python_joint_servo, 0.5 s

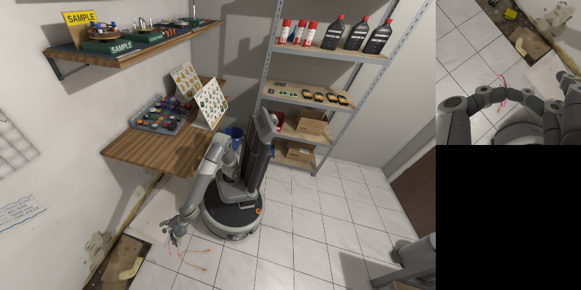R joints -35 18 15 108 -45 46 129, 513 383 605, 43 6 -90, 32 -94 9, 0, tips 0 -15 158, 30 95 176, 0 5 161, -30 103 174. Torso joints 303. Base. Camera 379 812 1689, -18 -72 -67, -98 20 5
arm.servo_j([-0.614, 0.306, 0.253, 1.881, -0.787, 0.810, 2.249])
arm.gripper.move(0.000)
arm.move_thumb(0.000, -0.015, 0.158)
arm.move_index(0.030, 0.095, 0.176)
arm.move_middle(0.000, 0.005, 0.161)
arm.move_ring(-0.030, 0.103, 0.174)
torso.move(0.303)
base.move(0.000, 0.000, 0.000)

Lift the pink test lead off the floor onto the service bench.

arm.servo_j([-0.617, 0.313, 0.250, 1.886, -0.793, 0.797, 2.263])
arm.move_thumb(0.000, -0.007, 0.154)
arm.move_middle(0.000, -0.008, 0.153)
arm.move_ring(-0.030, 0.108, 0.170)
torso.move(0.355)
